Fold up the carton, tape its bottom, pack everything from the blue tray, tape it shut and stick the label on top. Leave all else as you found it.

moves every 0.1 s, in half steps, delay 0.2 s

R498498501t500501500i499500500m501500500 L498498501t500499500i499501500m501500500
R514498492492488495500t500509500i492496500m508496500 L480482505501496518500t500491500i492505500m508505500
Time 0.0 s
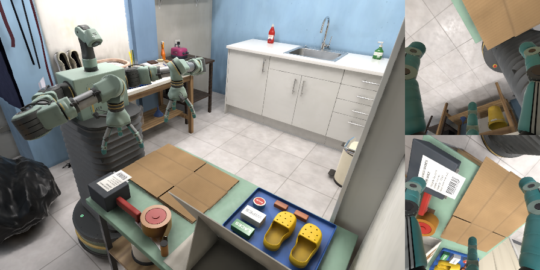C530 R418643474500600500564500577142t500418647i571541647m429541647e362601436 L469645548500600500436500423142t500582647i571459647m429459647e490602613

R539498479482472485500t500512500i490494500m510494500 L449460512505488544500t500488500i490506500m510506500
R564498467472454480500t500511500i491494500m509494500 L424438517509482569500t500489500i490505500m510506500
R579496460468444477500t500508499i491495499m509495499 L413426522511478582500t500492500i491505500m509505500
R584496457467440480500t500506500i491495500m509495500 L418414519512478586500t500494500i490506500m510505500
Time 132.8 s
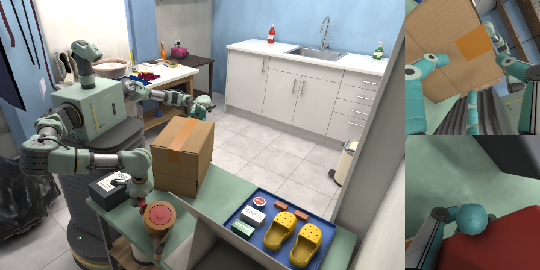C530 R441686435489597520545487588032t500502636i478487587m538477574e383610403 L487649536475500403500400500080t500548647i542476647m459476647e455662643

R498496501500500500500t500497500i509507441m472517450
Rt500476512i498500467m488507476
Rt500457517i497498517m490506524
Rt500438512i533517557m460523566
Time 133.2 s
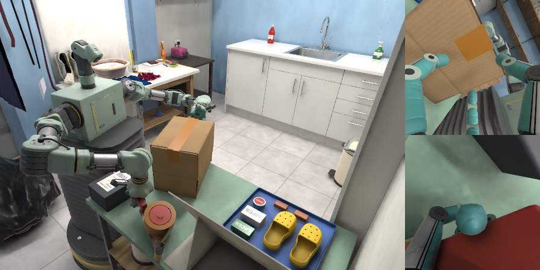C530 R441686435488597521545487588031t500500636i478487587m538477573e383610403 L487649536475500403500400500080t500548647i542476647m459476647e455662643

Rt500445502i588549557m409553575
Rt500464496i585548538m401558557
Rt500476494i563534507m417551515
Rt500488496i531517493m462523495
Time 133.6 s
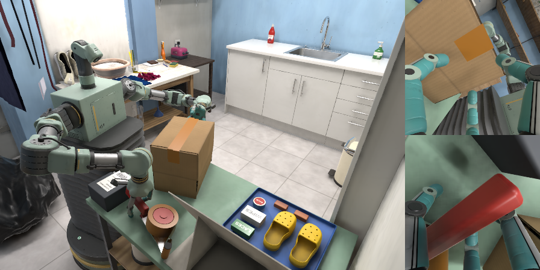C530 R441686435489597520545487588053t500434651i523514651m490504646e383610403 L487649536475500403500400500080t500548647i542476647m459476647e455662643

Ri515508495m483510494
Rm494503498
hold
hold
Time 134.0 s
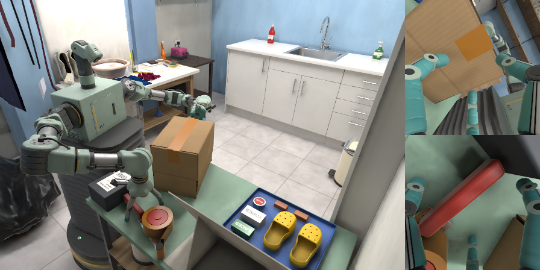C530 R441686435489597520545487588142t500418646i569540647m431540647e383610403 L487649536475500403500400500080t500548647i542476647m459476647e455662643

R495450491t500509501i495497500m505497500
R493402481t500514501i490494500m511494500
R488362465502500499500t500512500i490494500
R481356465504496500500t500508499i491495499m509495499
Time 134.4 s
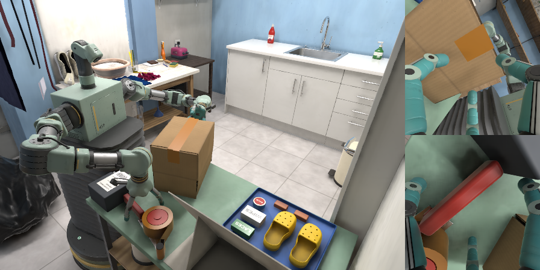C530 R441683435489597520545487588140t500422647i567539647m432539647e382610403 L487649536475500403500400500080t500548647i542476647m459476647e455662643

R478366499517490501500t500505499i491495499m509495499
R475380545533482504500t500505500i491494500m510494500
R477392586543476505500t500505500i490494500m511494500
R476396605548472506500t500507500i489494500m511494500
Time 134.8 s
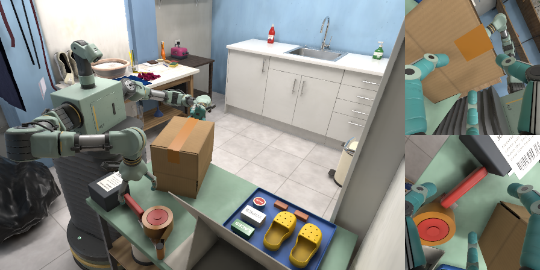C530 R438660431488596524543483589112t500434646i555532646m445532646e376599403 L487649536475500403500400500080t500548647i542476647m459476647e455662643

R474396609550468503500t500508500i491495500m509495500e520480514
R472394605552466502500t500508500i496497500m504497500
R469390600553464499500t500508500i497498500m503498500
R468386596554462496500t500508500
